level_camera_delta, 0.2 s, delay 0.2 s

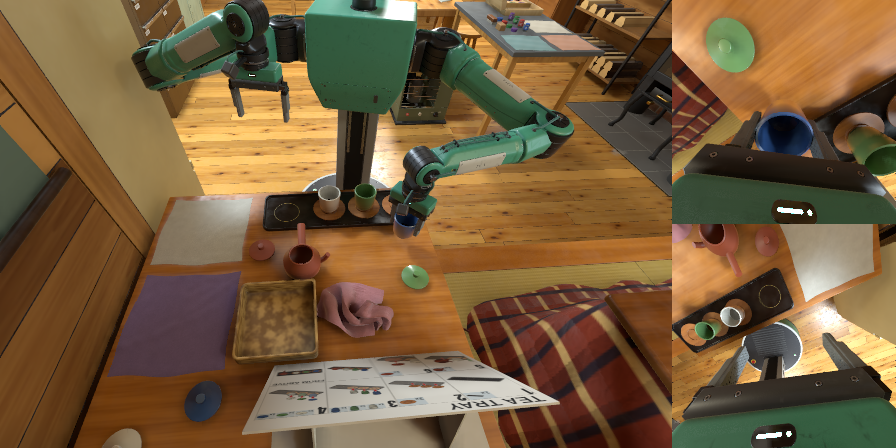R -176 412 715, 0 100 0, -98 0 18, 110. L 210 649 554, 0 100 0, -76 0 65, 66. Base. Camera 725, 2 76 65, 100 -2 0

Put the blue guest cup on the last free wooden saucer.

R500500500500500500500 L500486513500500500474
